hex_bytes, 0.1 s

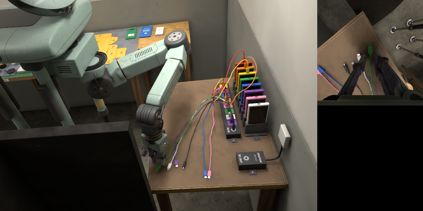R -123 859 650, 0 100 0, -81 0 59, 21. Base. Camera 1665, -10 66 75, 99 15 0

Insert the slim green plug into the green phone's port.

802802842800800800D33800800800
